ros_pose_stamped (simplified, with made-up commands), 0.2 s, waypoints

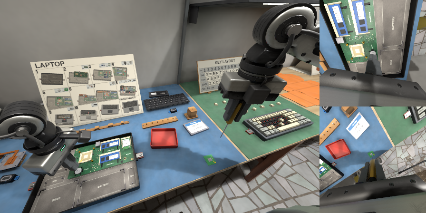R 290 -290 196, 0 0 -100, -39 -92 0, 16. L 362 186 48, 0 0 -100, -94 34 0, 0. Base. Head -17 39. Camera 122 -25 424, 74 -23 -63, -29 -96 0
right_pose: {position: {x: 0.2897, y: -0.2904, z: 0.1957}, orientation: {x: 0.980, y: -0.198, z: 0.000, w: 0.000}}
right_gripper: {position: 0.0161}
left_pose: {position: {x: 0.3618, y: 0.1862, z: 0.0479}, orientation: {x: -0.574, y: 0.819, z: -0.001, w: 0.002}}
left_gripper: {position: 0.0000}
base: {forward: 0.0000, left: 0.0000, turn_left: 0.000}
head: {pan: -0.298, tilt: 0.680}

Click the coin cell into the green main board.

right_pose: {position: {x: 0.2897, y: -0.2903, z: 0.1955}, orientation: {x: 0.980, y: -0.198, z: -0.001, w: 0.000}}
right_gripper: {position: 0.0000}
left_pose: {position: {x: 0.3616, y: 0.1861, z: 0.0553}, orientation: {x: -0.574, y: 0.819, z: 0.000, w: 0.001}}
left_gripper: {position: 0.0002}
base: {forward: -0.0002, left: 0.0000, turn_left: 0.000}
